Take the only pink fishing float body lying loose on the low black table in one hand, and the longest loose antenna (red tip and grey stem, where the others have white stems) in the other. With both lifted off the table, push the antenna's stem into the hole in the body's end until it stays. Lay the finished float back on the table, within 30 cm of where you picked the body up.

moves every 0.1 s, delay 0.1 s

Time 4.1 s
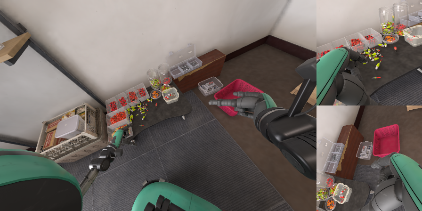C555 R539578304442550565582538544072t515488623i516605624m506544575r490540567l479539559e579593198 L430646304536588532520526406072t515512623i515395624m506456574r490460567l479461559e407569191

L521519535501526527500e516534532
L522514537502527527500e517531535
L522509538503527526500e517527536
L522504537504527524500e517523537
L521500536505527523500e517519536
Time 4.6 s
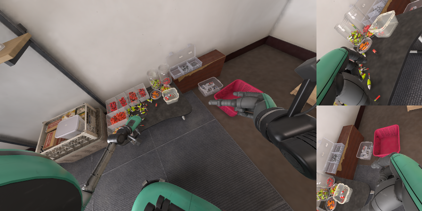C555 R539578304442550565582538544072t515488623i516605624m506544575r490540567l479539559e579593198 L442654326500597526455523414072t515512623i515395624m506456574r490460567l479461559e417590215

L520496535505526521500e516515535
L518493533505524518500e514512534
L516491530505522516500e513509531
L514490526505520514500e511506527
L512490522505517512500e509503523
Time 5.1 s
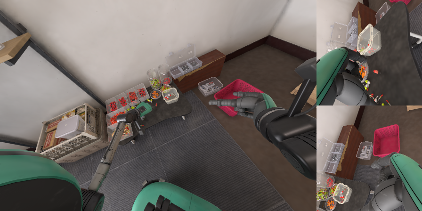C555 R539578304442550565582538544072t515488623i516605624m506544575r490540567l479539559e579593198 L451650344482591538418508444072t515512623i515395624m506456574r490460567l479461559e424596232

L509492518504513509500e507502518
L507493513503510507500e506501514
L504496508502506504500e503501508
L502498504e501500504
L501500501500501500500e500500501
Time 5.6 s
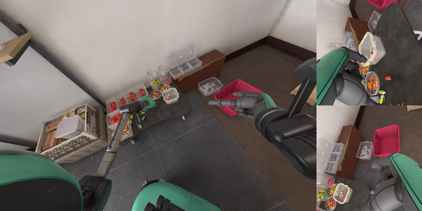C555 R539578304442550565582538544072t515488623i516605624m506544575r490540567l479539559e579593198 L454646351479587545409500458072t515512623i515395624m506456574r490460567l479461559e427597239

L500501500
hold
hold
hold
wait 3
Rt500503501i500497501 L500505501t500497501i500508502
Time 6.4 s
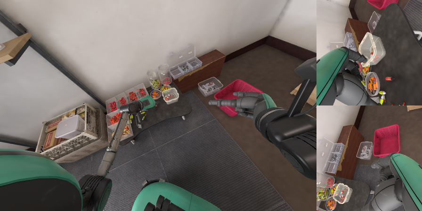C555 R539578304442550565582538544072t515488623i516605624m506544575r490540567l479539559e579593198 L454646351479587545409500458072t515512623i515395624m506456574r490460567l479461559e427597239

Rt500509501i499492501 L500509503t500491502i500514502
Rt500511501i499489501 L500511505t500489501i500516498
Rt500511500i500488500 L501512505t500489500i500512494
Rt500511500i500487500 L501514506t500491498i500510487
Rt500513500i500487500 L501517507t500491493i501511485
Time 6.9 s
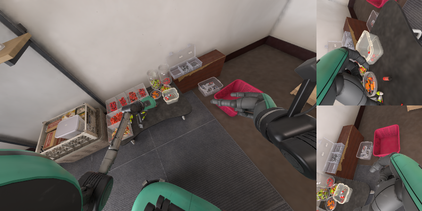C555 R539578304442550565582538544051t515502624i515590625m506544575r490540567l479539559e579593198 L454652353479587545409500458048t515499624i516415619m506456574r490460567l479461559e428597242

Rt500514500i500486500 L501518508t500488486i501510488
Rt500512500i500487500 L500519508t500489484i501510494
Rt500511500i500488500 L500519508t501489488i501509499
Rt500509500i500489500 L501518508t501488494i500505500
Rt500509500i500496500 L501517507t501489498i500504500
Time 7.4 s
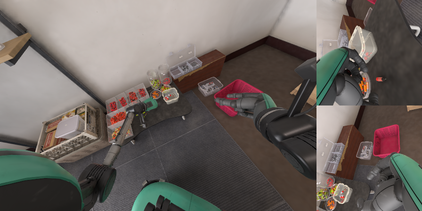C555 R539578304442550565582538544023t515520624i515570625m507544575r490540567l479539559e579593198 L455662358479587545409500458023t516481607i517431608m506456574r490460567l479461559e429596249

Rt500509500i500496500 L500516506t500497499i501505498m500500499r500500499
Rt500501500i500497500m500500499r500500499 L501514506t500503500i500502500m500501500
Rt501511497i502484496m500500497r500501498l500500499 L501513505t500501500m500500501
Rt500503500i500497500m499500500r500501500l500500501 L500511505t501497500m500500501
Rt501511498i501492498m500500499r500500499l500500499 L500509504i500499500
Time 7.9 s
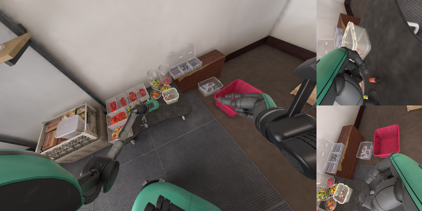C555 R539578304442550565582538544005t516531623i516558623m506544573r490540565l479539559e579593198 L455669361479587545409500458017t517477606i517433608m506457575r490460566l479461559e431595254

Rt499497501i499506502m500500501r500500501l500500501 L500508504t500495499i501505498m500500499
Rt499498501i499504501m500500501 L501507503t500499500i500499500
L500504502i500499500
L500503500
Lm500500501
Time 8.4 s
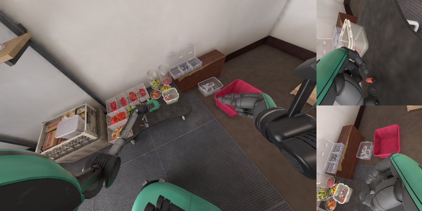C555 R539578304442550565582538544010t515529624i515564625m506544575r490540566l478539560e579593198 L455671362479587545409500458014t517474606i517433607m506457574r490460566l479461559e432595257

hold
hold
hold
L500501500
R500502500
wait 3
L500502501
L499503503
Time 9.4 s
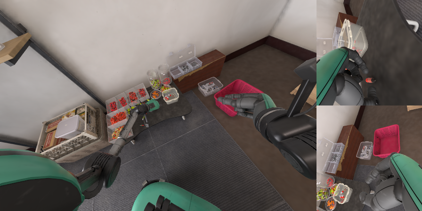C555 R539578304442550565582538544010t515529625i515564625m506544575r490540566l478539560e579593198 L455671362479587545409500458014t517474606i517432607m506457575r490460566l479461559e432595257

L499504505501500501500
L499504505
L499504505
L499504505
L500504505
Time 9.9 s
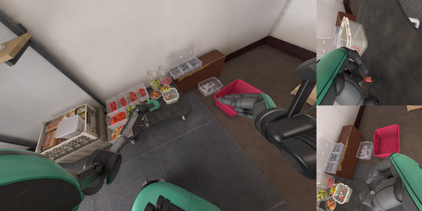C555 R539578304442550565582538544010t515529625i515564625m506544575r490540566l478539560e579593198 L454673364478586546409500458014t517474606i517432607m506457575r490460566l479461559e433594259

L500504506
L500504506
L501504505
L501504505
L500504506
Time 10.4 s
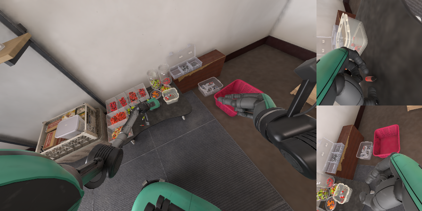C555 R539578304442550565582538544010t515529625i515564625m506544575r490540566l478539560e579593198 L454674367478586546409500458014t517474606i517432607m506457575r490460566l479461559e435592264

L500504506
L500504505
L501504506
L500504506
L500504506
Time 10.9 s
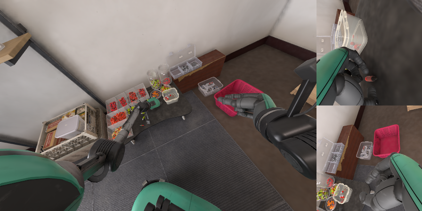C555 R539578304442550565582538544010t515529625i515564625m506544575r490540566l478539560e579593198 L455676370478586546409500458014t517474606i517432607m506457575r490460566l479461559e437591269

L500505505
L501504506
L500504506
L500504506
L500505506
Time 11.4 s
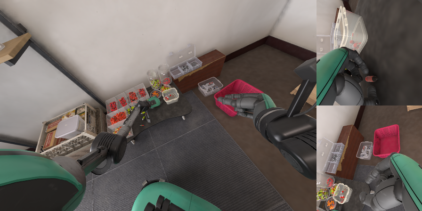C555 R539578304442550565582538544010t515529625i515564625m506544575r490540566l478539560e579593198 L455677372478586546409500458014t517474606i517432607m506457575r490460566l479461559e439588274

L500505506
L499505507
L500502501
L500502498
hold
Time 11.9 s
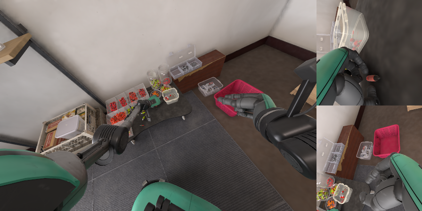C555 R539578304442550565582538544010t515529625i515564625m506544575r490540566l478539560e579593198 L455678374478586546409500458014t517474606i517433607m506457575r490460566l479461559e441586278

Li500500501
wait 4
Lt500499500i500501501
Lt500495500i500505500
L499504501
L499504501i500505500
Li500505500
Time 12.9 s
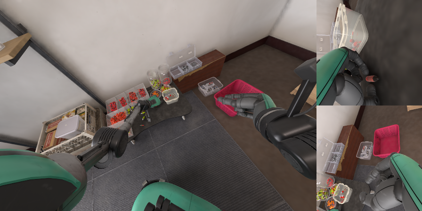C555 R539578304442550565582538544010t515529625i515564625m506544575r490540566l478539560e579593198 L455677374479586546409500458009t517471606i518435608m506457575r490460566l479461559e440586277

L500503500t500499500
Lt500498500i500505500
Lt500497500i500505500
L499503501t500497500
Lt500497500i500505500
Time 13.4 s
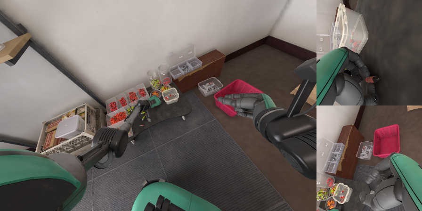C555 R539578304442550565582538544010t515529625i515564625m506544575r490540566l478539560e579593198 L455677374478586546409500458003t517467606i518441608m506457575r490460566l479461559e440586276

Lt500497500i500505500
Lt500500499i500501499m500500499
Lt501498498i501502498m500500498r500499499l500500499
Lt501495497i501504497m500500497r500500497l501500497
Lm500500497
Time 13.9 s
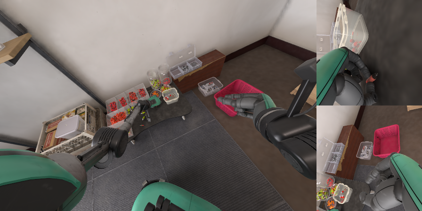C555 R539578304442550565582538544010t515529625i515564625m506544575r490540566l478539560e579593198 L455677374478586546409500458001t518466606i519443607m506457573r490460565l479461559e440586277

Lt500495498i501506498m500500497r500500497
Lm500500497r500500497l500500498
Lm500500497l500500498
Lt500495498i501506497m500500497r500500497l500500498
Lm500500497r500500497l500499498
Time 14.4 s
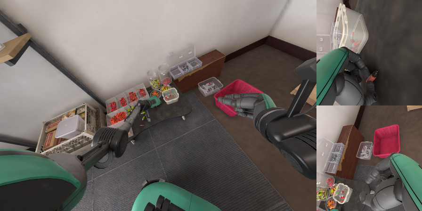C555 R539578304442550565582538544010t515529625i515564625m506544575r490540566l478539560e579593198 L455677374478586546409500458000t518465606i519444608m506456569r491460561l479461555e440586277

R500504498 L499497501
R500509494499501502500 L500488500m500500497r499499498l500499498
R501512491497503505500 L505477496500501498500t500497499m500500497r499499498l500499498
R501514490496505507500 L511469488500501495500t500498499i500504498m500499498
R501517488495506509500 L518467479499502492500t500497499r500498499
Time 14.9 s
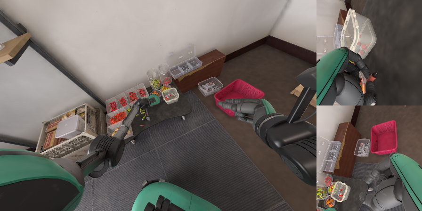C555 R540582302442549565581543540010t515529625i515564625m506544575r490540566l478539560e578593194 L456670372480587546409501458000t518465606i519444608m506456564r490459557l478459552e436590270

R501520486494506511500 L524468472499503489500i501505497
R501522485493507512500 L528471468499503487500t500495498i501506497m500499499
R501522485492508512500e492501484 L531476465499503486500r500499499
R502521485492508511500 L533480464499503485500i501506496
R502521485493507511500 L533483463499503485500t500494498i501507496
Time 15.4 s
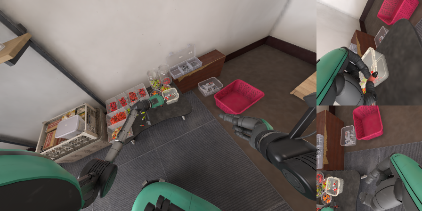C555 R540592294441545567574563523010t515529625i515564625m506544575r490540566l478539560e574595184 L472654356501589545409520463000t518465606i519444608m506455563r490457556l478459551e430596251

R501522485493507512500 L534485462499504486500e503505468
R501522485492507512500 L534485462499504486500e496501473
R501522485492507512500 L534485463498504485500e492499476
R501521485493508512500 L534486463498504485500e493498477
R501522485493508512500 L535486462499503486500e492497479
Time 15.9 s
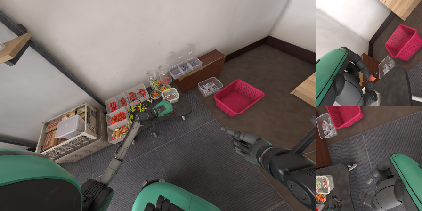C555 R541603286440541569560580504010t515529625i515564625m506544575r490540566l478539560e568594174 L491645336527586542415543468000t517465606i519444608m506455563r490457556l478459551e428597235

R501522486493507512500 L535485462499503486500e495497479
R500521488493507512500 L534486463499504486500e495497482
R498519492493507512500 L534486463499504486500e497497483
R494518498492507511500 L534486464499503488500e495496486
R492517503493507511500 L534486464499502490500e497497487
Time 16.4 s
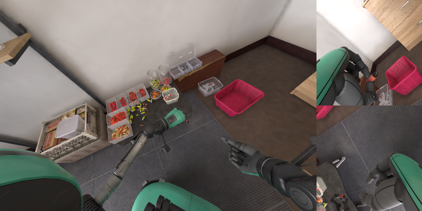C555 R541614280441537572539591486010t515529625i515564625m506544575r490540566l478539560e562593166 L511636316550577539427562472000t517465606i519444608m506455563r490457556l478459551e426596224

R489515510495505509500 L531487466500501494500t501495498e496497490
R487512516496503505500 L528488470500501497500t500497499i501505497e494497495
R487509517498502502500 L522491476t500498500i501504498m500501501r500500501e495498498
R489508514 L516494482m500501502r500501502l500500501e500499496
R493505508 L510497490m500501503l500500502e502499495
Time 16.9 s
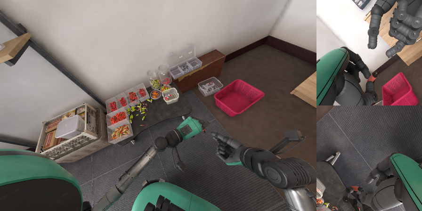C555 R534620287443536574527593476010t515529625i515564625m506544575r490540566l478539560e556596173 L527630300556574538431567473000t518465607i519445608m506455563r490457556l478459551e424594220

R497502503 L504499496t500497499r500501502e502500497
Le500500499
hold
hold
R500504500
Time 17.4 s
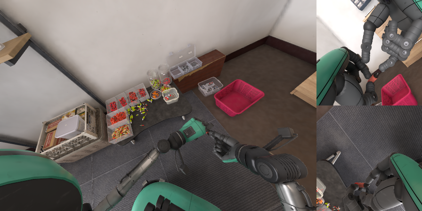C555 R533621288443536574527593476010t515529625i515564625m506544575r490540566l478539560e555597175 L528628298556574538431567473000t517465607i519445608m506456566r490458559l478459553e424594219

R500508501501499499500
R498510503502498498500
R496510505
R495508507501500499500
R496505506
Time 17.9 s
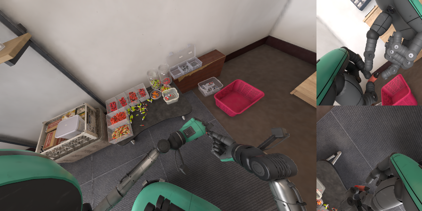C555 R532625290442535574530593479010t515529625i515564625m506544575r490540566l478539560e554597176 L528629298556574537431567473000t517465607i519445608m506456566r490458559l478459553e424594219

R498503504
hold
hold
R498501500
R497502500t500504500i500498500
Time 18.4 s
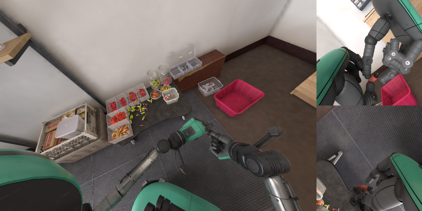C555 R531626292443535574530593479010t515529625i515564625m506544575r490540566l478539560e554597177 L528629298556574537431567473000t517465607i519445608m506456566r490458559l478459553e424594219

Rt500506500i500496500
Rt500506500
Rt500505500i500496500
Rt500505500i500496500
Rt500505500i500496500
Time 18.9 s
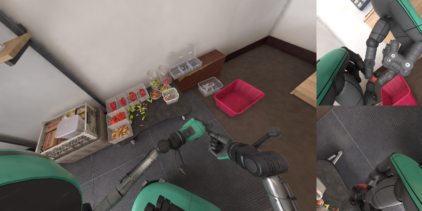C555 R531626292442535574530593479002t515535625i516560625m506544575r490540566l478539560e554597177 L528629298556574537431567473000t517465607i519445608m506456566r490458559l478459553e424594219

Rt500501499
Rt501505498i501496498m500500499r500500499
Rt501509497i501492497m500500497r500500497l501500498
Rt501513496i502489496
Ri502490497m500500497r500500497l501500497
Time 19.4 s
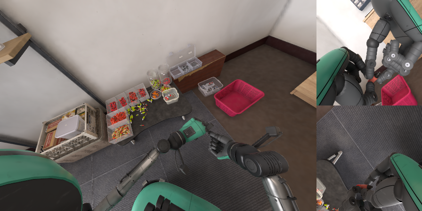C555 R530626292442535574530593479000t515537624i516557625m506544572r490540564l479539558e554597177 L528629298556574537431567473000t517465607i519445608m506456566r490458559l478459553e424594219

Rm500500497r500500497l501500497
Rm500500497
Rm500500497r500500497l500500498
Ri501489496m500500497r500500497l500500498
hold
Rt502511496m500500497r499501497l500501498
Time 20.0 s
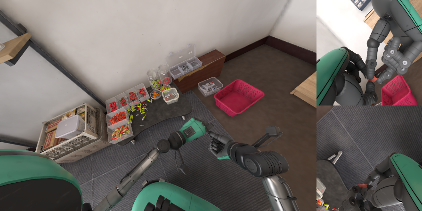C555 R531626292442535574530593479000t515538624i516557625m506544568r491540559l479540554e554597177 L528629298556574537431567473000t517466607i519445608m506456566r490458559l478459553e424594219

Lt501497498i500502499m500500501l501501501
Lt500499500i500501500l500501500
Rm500500497r500501499l500501498 Lt500501500i500499500m500500499l500499500
Lt500502500m500500499l500499499
Lt500503500i500498500
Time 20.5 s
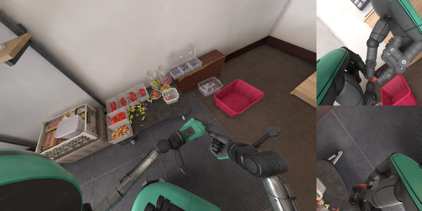C555 R531626292442535574530593479000t515538624i516557625m506544564r490541557l478541552e554597177 L528629298556574537431567473000t517466607i519445608m507456566r490458559l478459553e424594219

Rm500501499r500501499 Lt500503500i500497500
Lt500505500i499493500m500500502r500500501l500501501
Lt500502500i499493500m500500505r500501503l500502504
Lt500501499i499495500m500500506r500502503l500501503
Lm500500506r500502503l500500503
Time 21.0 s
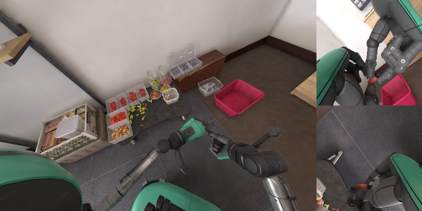C555 R531626292442535574530593479000t515538624i516557625m506545563r490542556l478541551e554597177 L528629298556574537431567473009t517471607i518438608m507456569r490459561l478460555e424594219

Lt500499499r500501503l501500502
Lm500500503
Lr500500502l500500502
hold
L499501501r500499501l500500501
R501500499 L493498504r500499501l501501501
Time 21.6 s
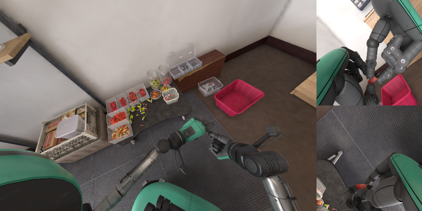C555 R531626292442535574530593479000t515538624i516557625m506545563r490542556l478541551e554597177 L528629298556574537431567473008t517469606i518436608m507456574r490461565l478460559e424594219

R502500497 L485495508499499500500r500499501
R502500496 L475493513497496501500
R502499496 L467492517494492503500
R503499497501499500500 L461493518491489504500e500495481
R503499498502499501500 L457497518489487505500e497494484
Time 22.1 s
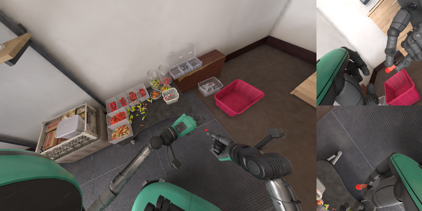C555 R531625290442535574530593479000t515538624i516557625m506545563r490542556l478541551e554597176 L518625304553576537431564466008t517469606i518436608m507456574r490460566l479461560e421592216

R501498499502499502500 L455505516488486506500e494493488
R498497501503499502500 L454512513488486506500e493493489
R497497503503498501500 L454518510488486505500e495493489
R497497504503498501500 L454523509488486505500e499495488
R496496504503498502500 L454525508489486506500e496495492
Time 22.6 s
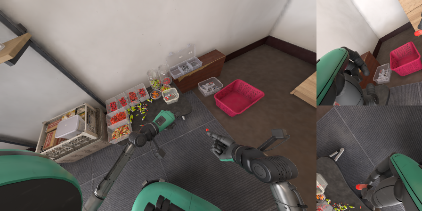C555 R531623291439530574528595484000t515538624i516557625m506545563r490542556l478541551e555597175 L491629311535589529440546434008t517469606i518436608m507456574r490460566l479461560e417588209

R495496505503498502500 L454526507489486506500
R495495506504498502500 L454526507489487506500
R495496505504499502500 L454526507488487505500e496498501
R496497505503499502500 L454525508489487505500e494499505
R496497505503498502500 L453525509489487506500e500502505
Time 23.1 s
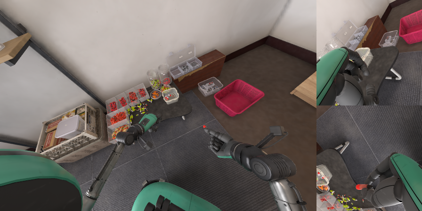C555 R528620293436523574525596491000t515538624i516557625m506545563r490542556l478541551e555597176 L465643314521596516456524413008t517469606i518436608m507456574r490460566l479461560e415587209

R496497505503498502500 L453526509489486506500
R497497504 L454526509489487506500
R497497503502499501500 L458530511490489505500
R497498503502499501500 L464534514493491504500
R497499503502499501500 L476535516496495503500
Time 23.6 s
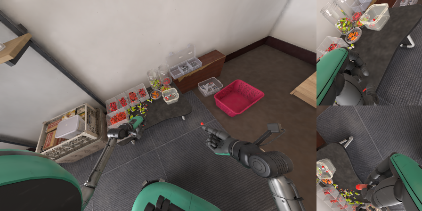C555 R526618296434518573522597496000t515538624i516557625m506545563r490542556l478541551e555597177 L440658319510599500476503403008t517469606i518436608m507456574r490460566l479461560e416590217

R497499503502499501500 L487533517
R498499502 L493527515
R499499502501500501500 L496520511
L499511505
L500504501
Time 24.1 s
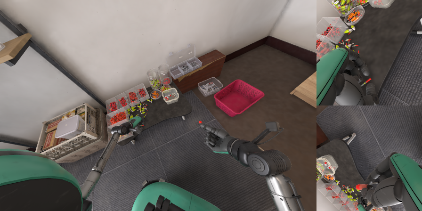C555 R525617297433516572521598499000t515538624i516557625m506545563r490542556l478541551e555598178 L434671326509600498479500402008t517469606i518436608m507456574r490460566l479461560e416592226

hold
hold
L497505503
L495509505
L494511507
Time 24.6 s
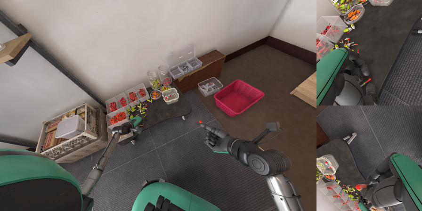C555 R525617297433515572521598499000t515538624i516557625m506545563r490542556l478541551e555598178 L433674328508600498479500402008t517469606i518436608m507456574r490460566l479461560e416593228

L494511507
L495509506
L497508504
L498505503
hold
